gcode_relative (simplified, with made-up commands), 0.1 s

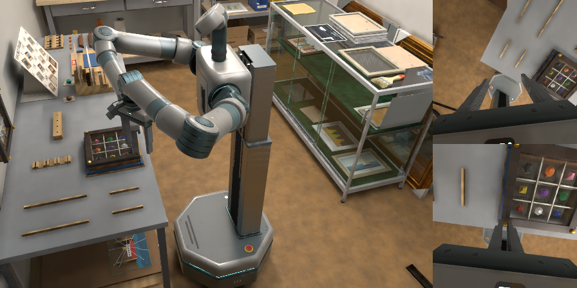R 439 47 96, 0 0 -100, 1 -100 0, 12. L 436 267 283, 0 0 -100, 64 -77 0, 90. Base. Camera 503 1409 1190, -24 -74 -63, -96 29 2

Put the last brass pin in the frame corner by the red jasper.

T1 G91 G1 X0.1 Y-0.3 Z-2.4 A0.0 B0.0 C0.0 S0.0
